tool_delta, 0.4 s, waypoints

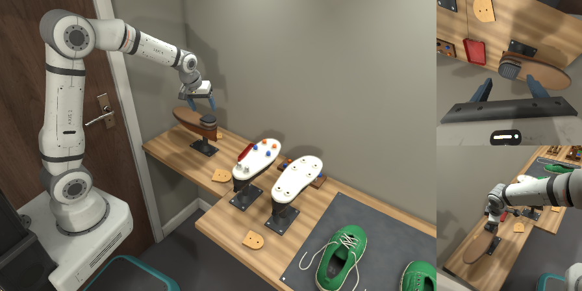R -64 537 963, 25 94 24, -94 17 31, 76. Camera 778, -1 60 80, 100 1 0

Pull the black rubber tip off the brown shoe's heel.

R493493537497501549500
